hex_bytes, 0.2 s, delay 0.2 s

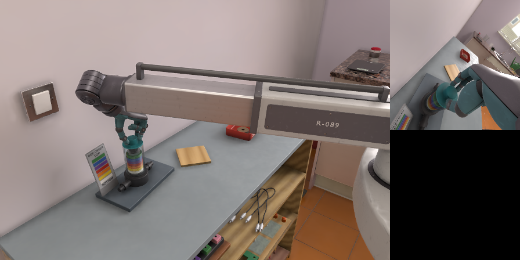R -195 496 850, 0 100 0, 68 0 73, 28, tips 15 26 122, 24 70 123, 5 66 123, -8 29 65, -17 31 57. Base. Camera 1535, 0 48 87, 100 1 0

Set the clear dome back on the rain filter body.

8048007FF7FD7FE3D29E18007CF7FF7F883C8007FF84B8018007FF8147FD800810800800800
